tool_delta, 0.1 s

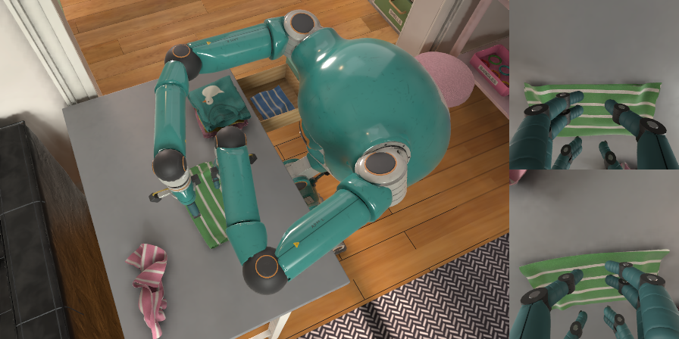R -153 994 460, 9 99 7, -44 -3 90, 31, tips 0 -24 145, 12 23 146, -12 23 146. L -66 993 500, -11 99 -3, 44 2 -90, 30, tips 0 24 146, 12 -23 147, -12 -23 147. Base. Camera 1740, 2 87 50, 100 -2 0

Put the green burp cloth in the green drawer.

R500494503500499495500t500500500i500501500m500500500 L499496503500499495499t500501500i500500500m500500500 B500500500
